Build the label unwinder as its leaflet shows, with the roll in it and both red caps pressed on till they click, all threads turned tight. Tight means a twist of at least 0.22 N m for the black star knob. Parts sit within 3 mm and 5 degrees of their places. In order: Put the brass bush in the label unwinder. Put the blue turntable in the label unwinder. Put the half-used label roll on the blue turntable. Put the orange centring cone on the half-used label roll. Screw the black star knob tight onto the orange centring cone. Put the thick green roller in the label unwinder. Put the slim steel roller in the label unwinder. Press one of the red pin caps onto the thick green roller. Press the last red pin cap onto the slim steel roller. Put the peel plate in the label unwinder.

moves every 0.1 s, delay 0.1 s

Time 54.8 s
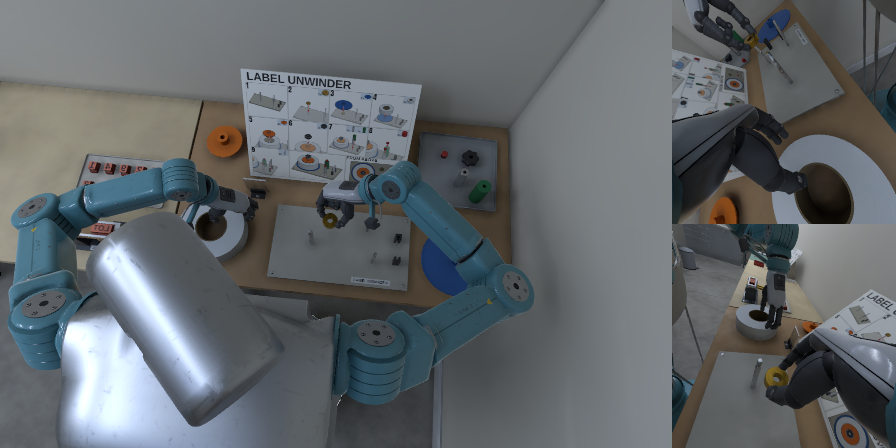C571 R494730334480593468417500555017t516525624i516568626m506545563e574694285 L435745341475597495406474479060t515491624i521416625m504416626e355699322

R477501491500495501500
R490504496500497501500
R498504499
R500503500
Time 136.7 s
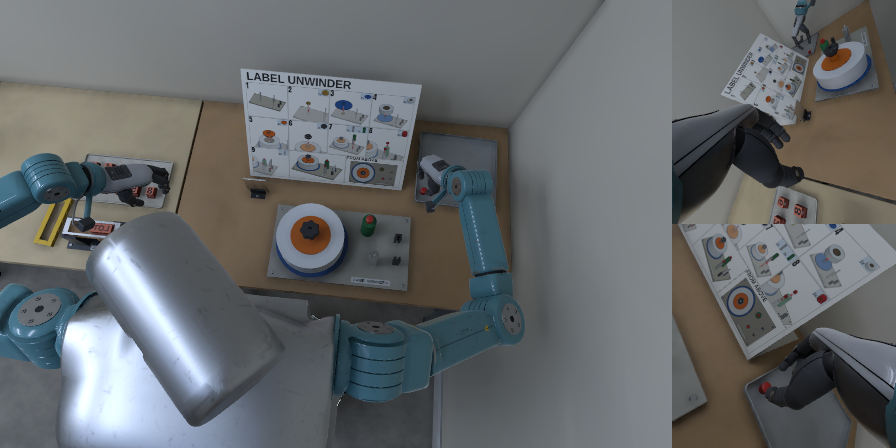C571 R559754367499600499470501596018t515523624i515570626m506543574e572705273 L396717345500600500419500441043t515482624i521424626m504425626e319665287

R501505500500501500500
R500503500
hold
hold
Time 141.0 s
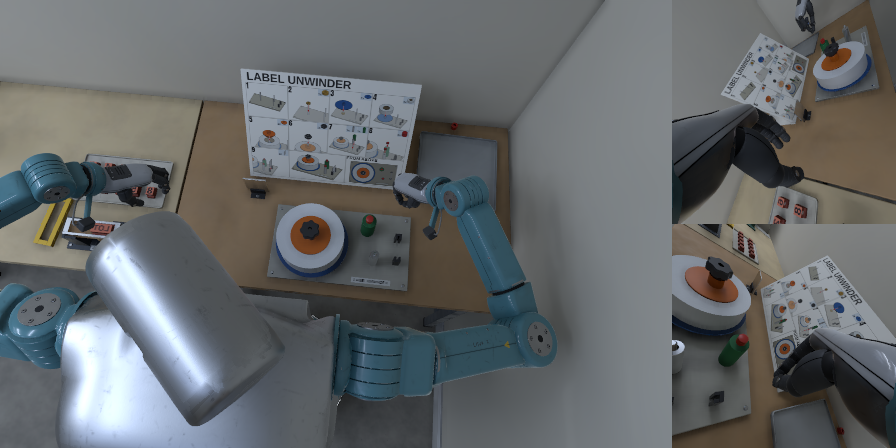C571 R540734347500600500431500573000t514542624i518552625m507544570e581693265 L396717345500600500419500441043t515482624i521424626m504425626e319665287

R520496509497514504500t500482501i498518501m500500504
R523497512497517505500
R524498514497517505500
R524499516497517505500t501498500i499502500
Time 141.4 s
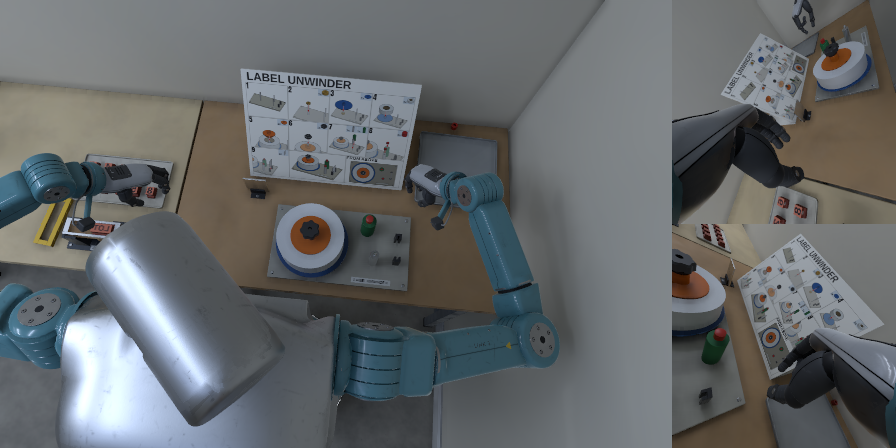C571 R548733351494600496448500585017t514525625i516569626m506544574e581692265 L396717345500600500419500441043t515482624i521424626m504425626e319665287

R523499517497518506500
R522499517498518506500
R522500517498518505500
R522500518499518505500
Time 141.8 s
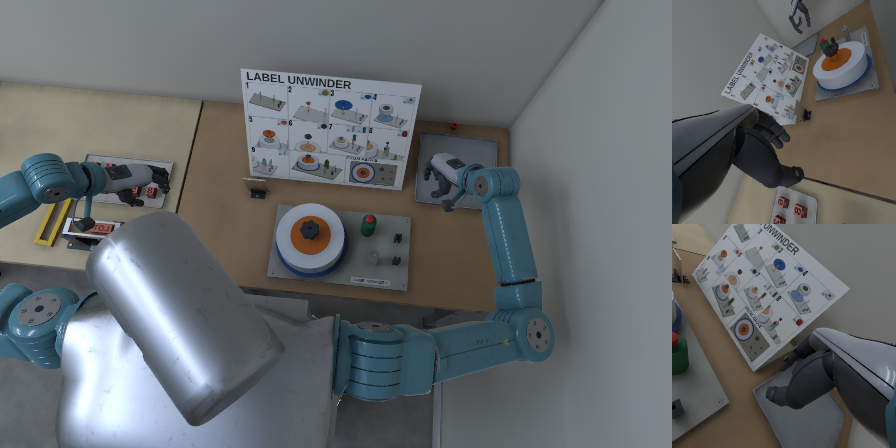C571 R558732359484599495472500596018t515524624i515570626m506544574e580693267 L396717345500600500419500441043t515482624i521424626m504425626e319665287

R520499519499518506500
R519499520500518506500
R519499521500518506500t500501500
R518500521500518506500
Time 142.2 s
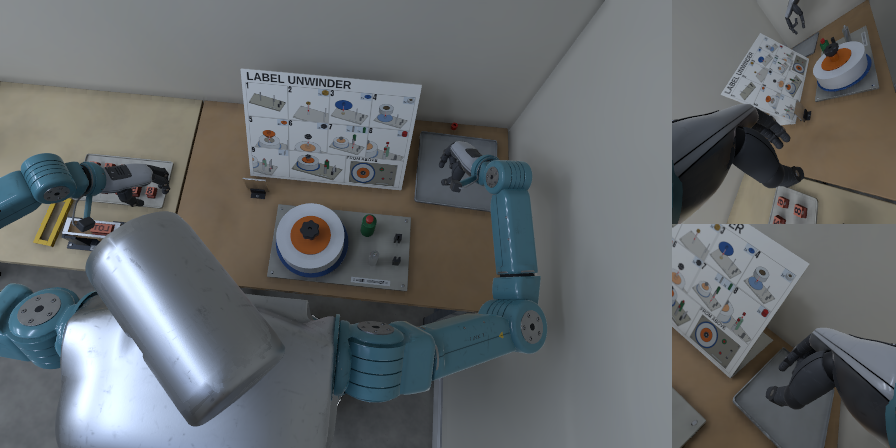C571 R566732367474597499498500600018t515524624i515570626m506544574e579695272 L396717345500600500419500441043t515482624i521424626m504425626e319665287

R517499521501518506500
R516499521502518506500
R515499522502518505500
R514500523502518505500
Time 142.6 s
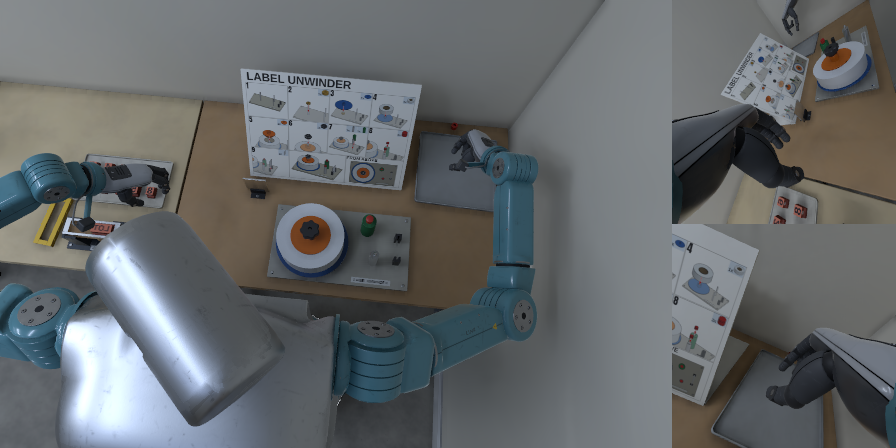C571 R574731378465593509527500596017t515525624i515570626m506544574e575697279 L396717345500600500419500441043t515482624i521424626m504425626e319665287

R513500523502518505500
R513500523503518505500
R512499523504518505500
R510500524504518505500
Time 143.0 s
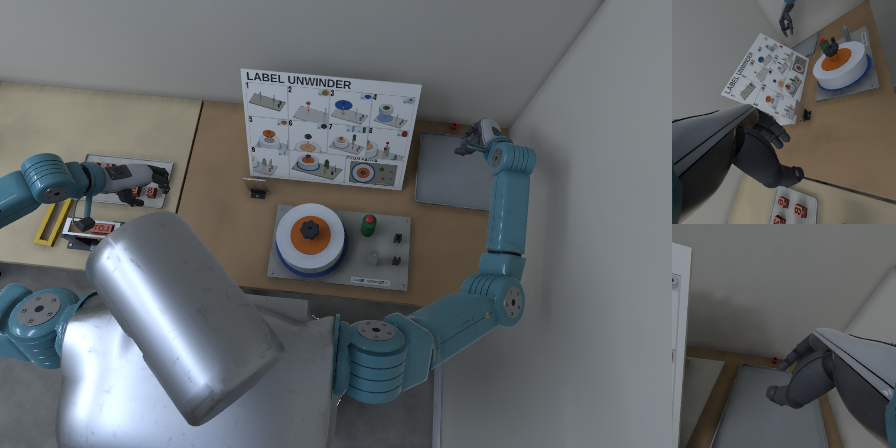C571 R579731388462590523551500586017t515525624i515570626m506544574e572699285 L396717345500600500419500441043t515482624i521424626m504425626e319665287

R509501524504518505500
R508501525504518505500
R507502525504518504500
R506503525505518503500
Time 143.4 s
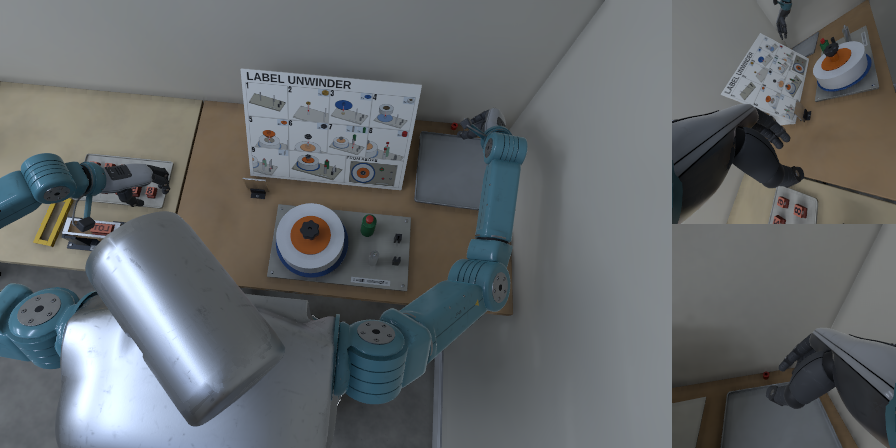C571 R582731398462585536570501572017t515525624i515570626m506544574e568700291 L396717345500600500419500441043t515482624i521424626m504425626e319665287

R505503525505518503500
R504504525505518503500
R503506525506518503500
R502510524506518503500
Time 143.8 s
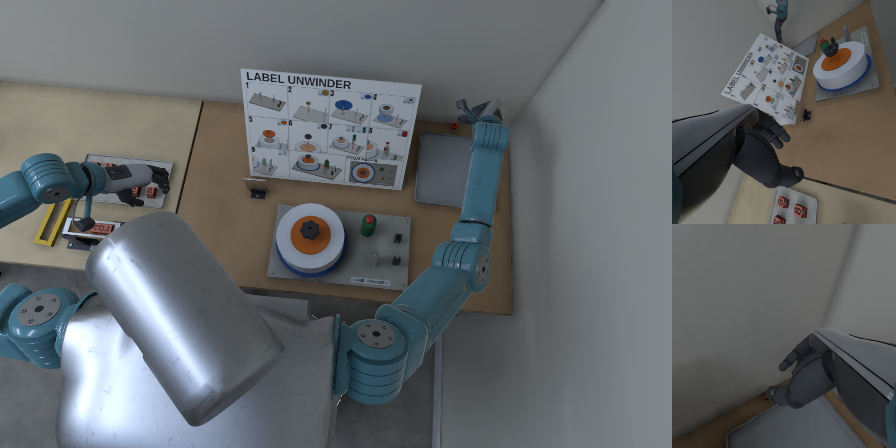C571 R585732409469581551586501551017t515525624i515570626m506544574e560701300 L396717345500600500419500441043t515482624i521424626m504425626e319665287

R501515521506518502500
R500517516506517501500
R499516509505513501500
R499511503503508500500
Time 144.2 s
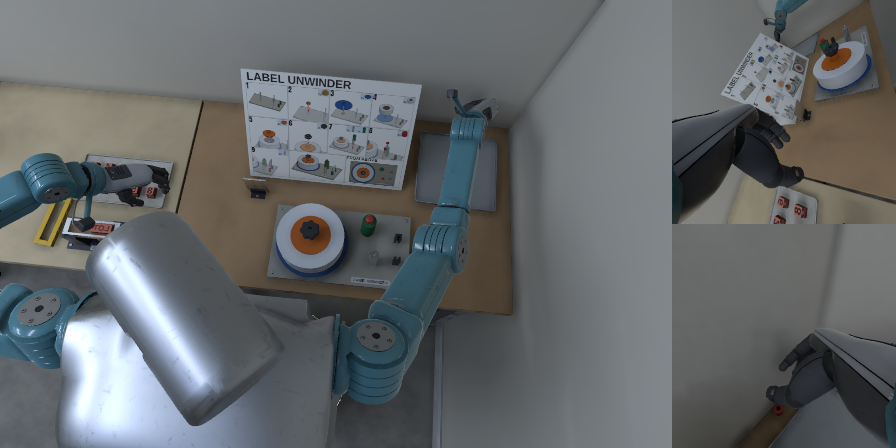C571 R585738417480575563596501529017t515525624i515570626m506544574e551700309 L396717345500600500419500441043t515482624i521424626m504425626e319665287

R499505501
R500502500
hold
hold
R500502500 L500502500
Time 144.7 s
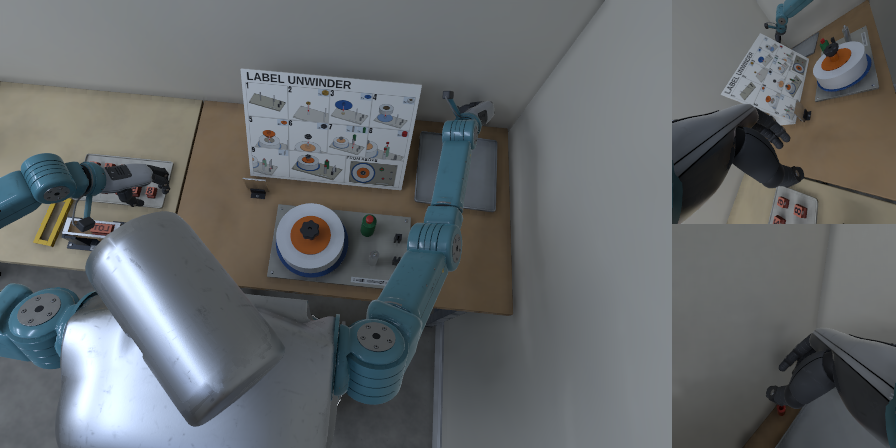C571 R585740418484574566597500524017t515525624i515570626m506544574e548701310 L396717345500600500419500441043t515482624i521424626m504425626e319665287

R500509500e496511502 L500508500e500509501
R500518500e493524503 L500517501e500519501
R500526500e492531503 L500525501499500500500e500523502
R500525501e493529503 L500525501e500522501
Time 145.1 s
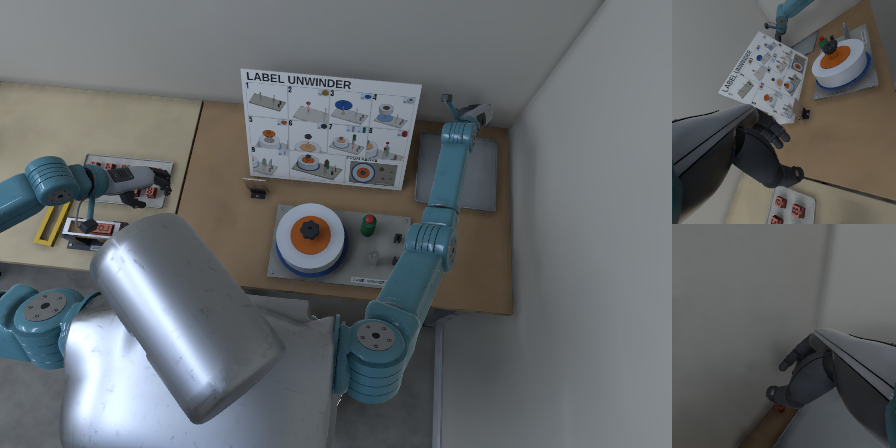C571 R585744418483574565597500525017t515525624i515570626m506544574e546705311 L396721345500600500419500441043t515482624i521424626m504425626e319669287

R500522500500501500500e494527503 L500521500e499519501
R500519500e495527502 L500519499e499517500
R500518500e495528502 L500518500e499517500
R500516500e494529502 L500517500e499516500
